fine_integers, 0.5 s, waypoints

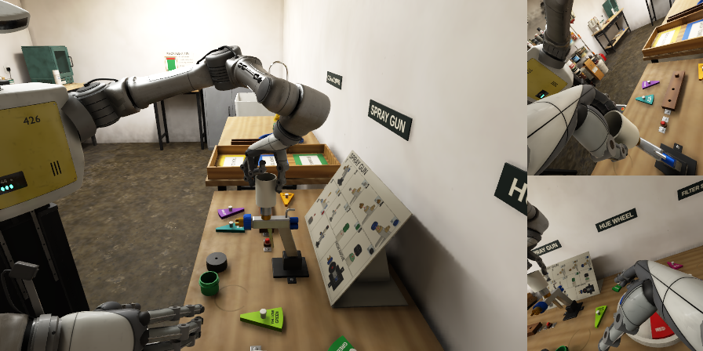R 616 -61 199, -8 84 -53, 97 18 13, 104, tips 9 -10 133, 25 112 135, 6 113 135, -11 113 131. L 604 308 274, -1 1 -100, 100 -7 -1, 59, tips 13 -14 134, 26 -88 135, 6 -89 135, -11 -46 63. Base. Camera 938 -295 596, -45 80 -40, 87 49 -1
61583,-6112,19945,-13982,-18127,-9192,10370,876,-1000,13306,2488,11230,13490,650,11271,13533,-1135,11312,13133,60415,30772,27367,-22953,-21329,-7,5869,1257,-1392,13398,2593,-8848,13543,626,-8913,13522,-1059,-4557,6290,0,0,0

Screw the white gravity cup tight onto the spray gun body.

61564,-6071,19967,-14028,-18158,-9114,10370,877,-993,13308,2491,11221,13493,655,11266,13535,-1140,11305,13136,60392,30726,27387,-15789,-27171,-131,6065,1221,-1281,13394,2590,-8945,13543,626,-8884,13524,-1057,-4342,7133,-12,1,-3
